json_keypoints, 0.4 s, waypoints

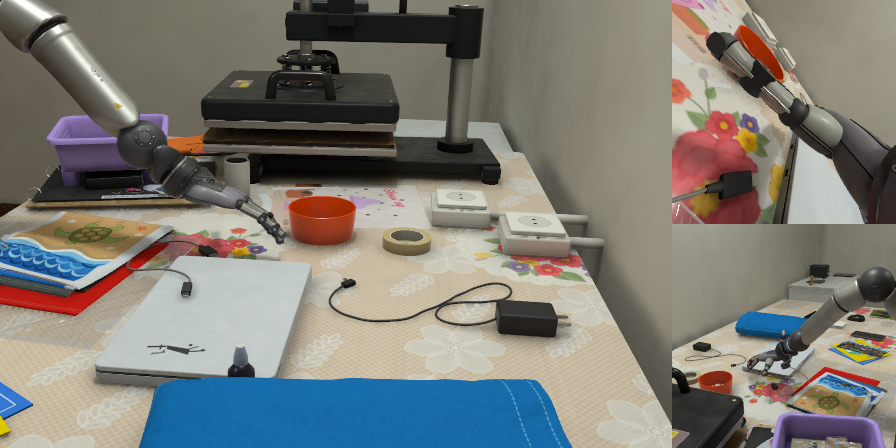R 512 -490 26, 14 -19 -97, 71 -67 23, 81, tips 102 1 26, 19 99 100, 3 104 102, -14 114 89. Camera 5 -1340 430, 59 72 -35, 78 -63 2
{"arm": {"points": [495.8, -468.0, 142.3, 476.9, -456.5, 14.1, 547.8, -524.0, 37.0], "thumb": [102.4, 0.9, 26.2], "index": [19.2, 98.8, 99.8], "middle": [3.4, 103.8, 102.1], "ring": [-13.8, 114.1, 89.2]}}

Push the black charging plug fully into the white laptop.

{"arm": {"points": [518.2, -558.1, 156.0, 503.1, -544.7, 27.4, 573.9, -612.0, 51.4], "thumb": [102.5, 0.9, 26.7], "index": [19.6, 101.6, 97.4], "middle": [3.1, 103.8, 102.1], "ring": [-13.7, 114.0, 89.7]}}
